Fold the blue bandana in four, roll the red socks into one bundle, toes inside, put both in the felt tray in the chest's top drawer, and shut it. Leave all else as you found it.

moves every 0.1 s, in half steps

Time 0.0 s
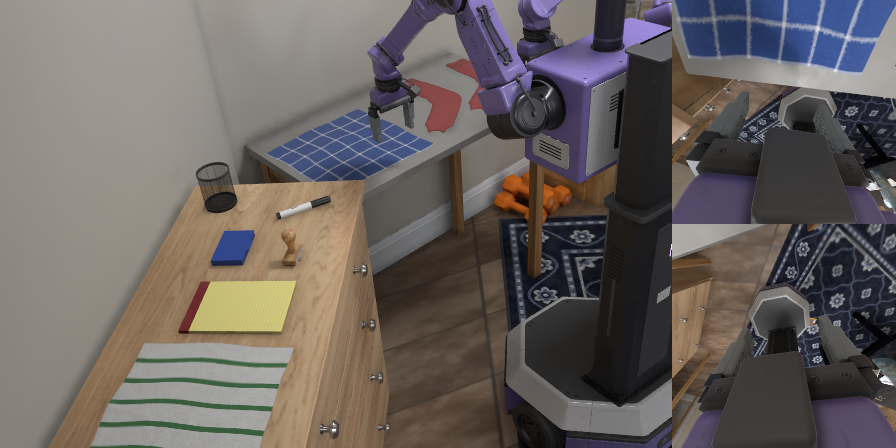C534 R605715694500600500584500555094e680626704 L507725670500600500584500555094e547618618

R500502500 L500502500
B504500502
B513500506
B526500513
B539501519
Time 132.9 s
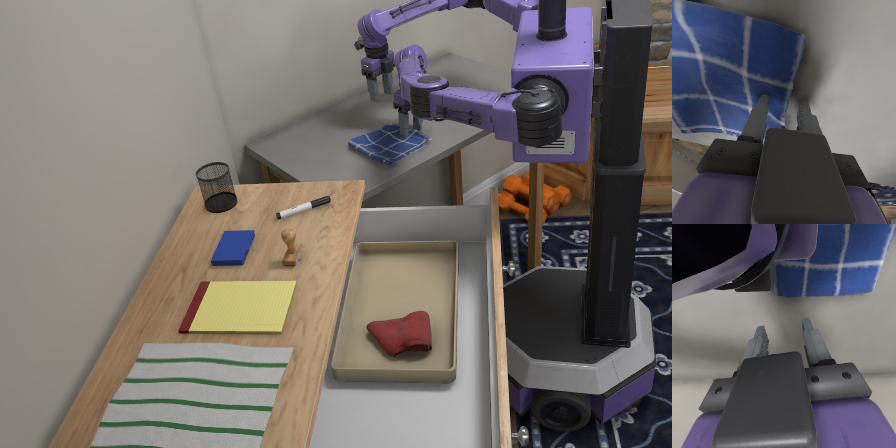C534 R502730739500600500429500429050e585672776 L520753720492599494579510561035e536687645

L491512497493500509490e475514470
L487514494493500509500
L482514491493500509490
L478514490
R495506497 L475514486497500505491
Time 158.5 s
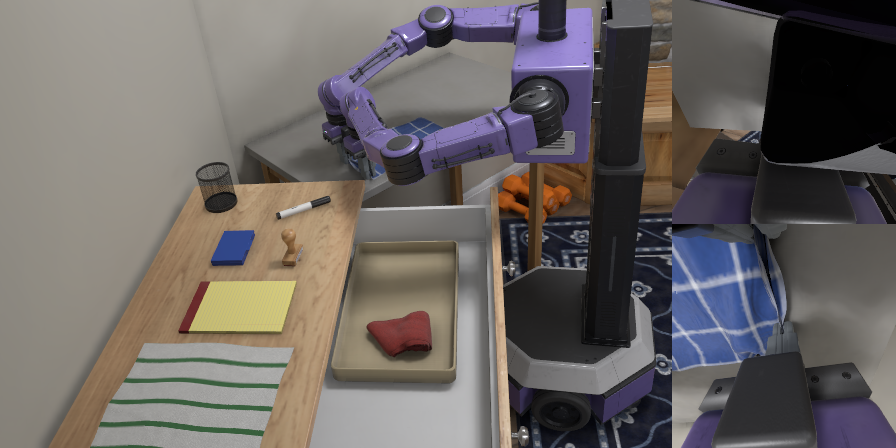C534 R472753690501600504416503446003e549677729 L487753666502600505584496554009e515693589

L505498503
R528512487
hold
L502500502
R528512485
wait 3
L502500502502508500500
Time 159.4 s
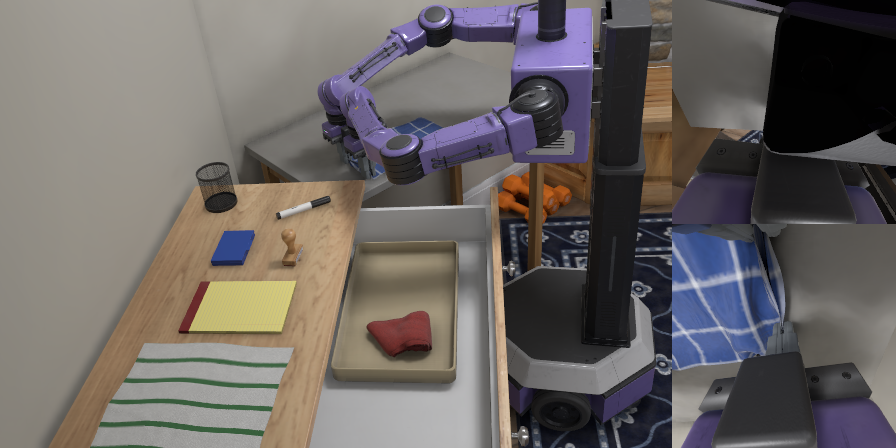C534 R472753691501600504416503446003e549677729 L487753666502600505584496554009e515692589

L500500500504518501511
L500500500504528501500
L500500502504532501503e506520477
L503500504502532500500
L503502504500530500504
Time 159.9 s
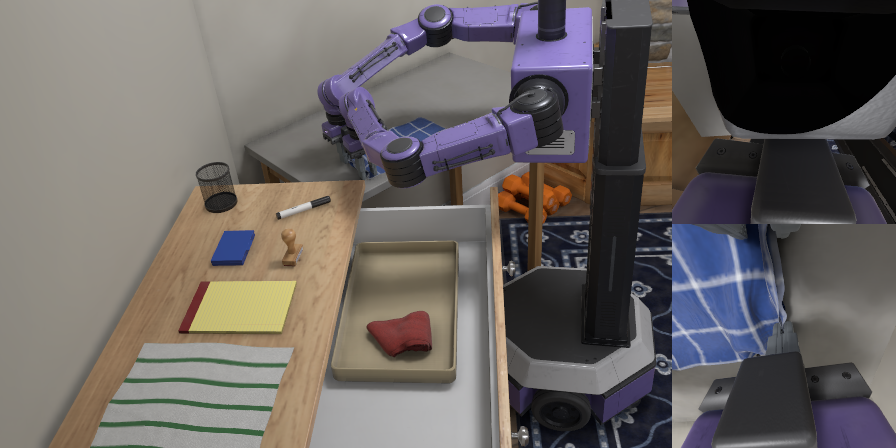C534 R471753691501600504416503446003e549677729 L486753666503600507592495539023e516694587

L503508504500522500500
L503510504500514500500
L505510505
L509508505500502498493
L513508506
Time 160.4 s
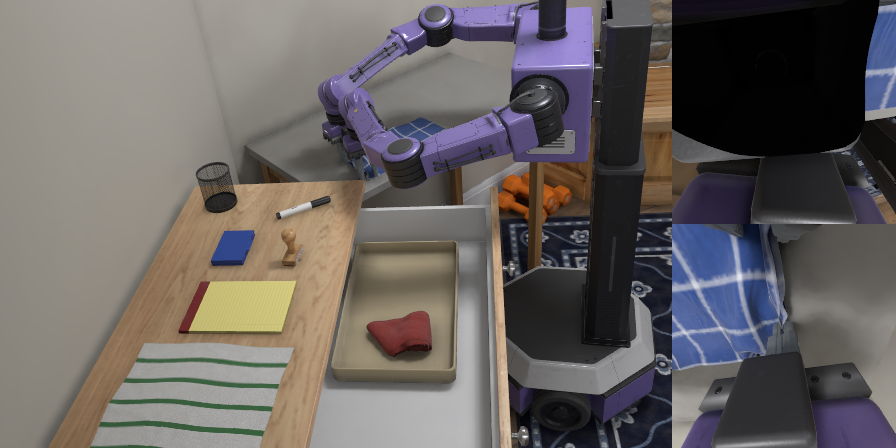C534 R472753691501600504416503446003e549677729 L486753666503600507596495529027e516694588

L515506508501500496490
L517506507501500496492
L515504508501500496491
L513504506500500498500
L513504506500500498495e505516481
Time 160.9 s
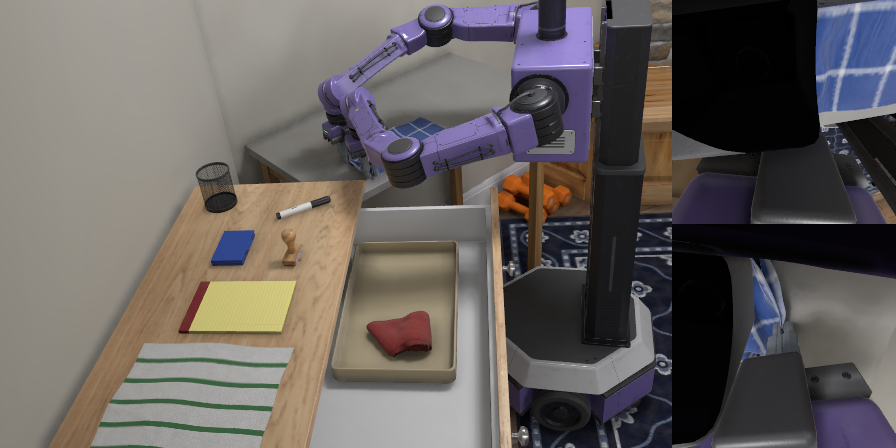C534 R472753691501600504416503446003e549677729 L488753667505600507596493528011e516694588

L511502504500500500495
hold
hold
hold
R534498494500492498500 L512492508498496500500
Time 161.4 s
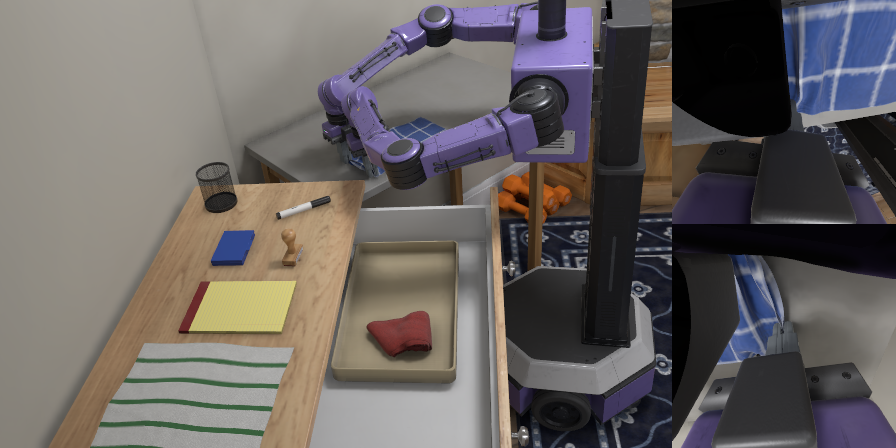C534 R472753691501600504416503446003e549677729 L489753667505600508596493528006e516695588

R539486504498494498500 L520480513496494503500
R543470515498496500500 L530466519497492505500
R549462524498498500500 L537454526497490507500
R555450535498498500500e507480515 L548446532497488507490e497478494
R565446540496498499500 L558442541497484505500e497474505
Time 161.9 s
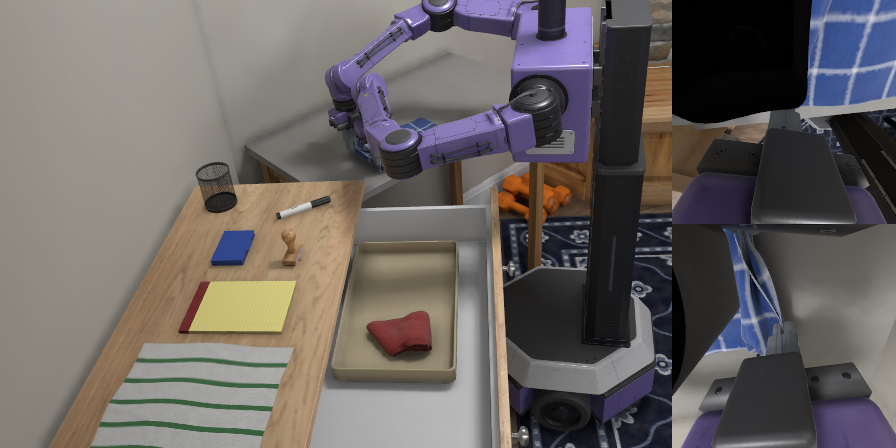C534 R477746695499600503416501446003e553670739 L494746671501600506594497534003e515690590

R575446546496496499500 L567442548499482504500e497476509
R582452553496496499500 L576448554499480504500
R588460562496498499500 L583458557499480504500
R591472570 L588470562500478502500
R597486573497500496500 L594484565500478502500e501486528
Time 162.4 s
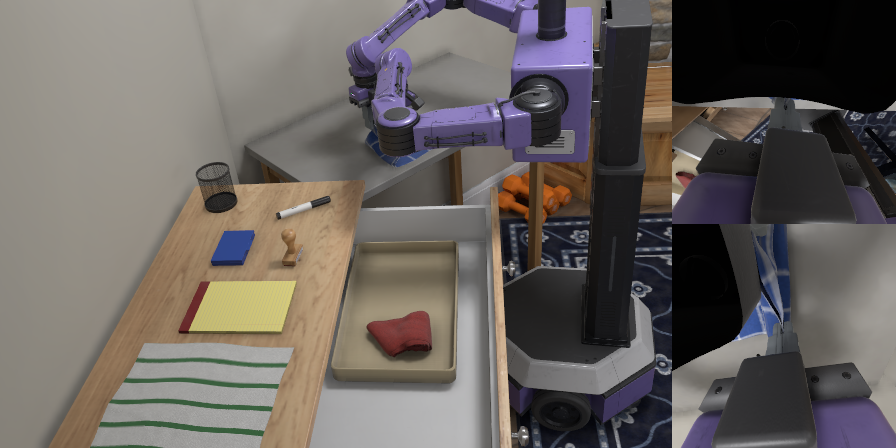C534 R492736704499600499417499444003e565663757 L509736681497600505589500546003e514681599

R600496576497498496500 L597492569502478500500e503496532
R600502576497498496500 L597500569502478500500e505496530
R598504575497498496500 L592500566502478500500e505494530
R584506565497498496500e533504525 L578502556502482500500e505496519
R565502552 L562500544502486500500e501502504
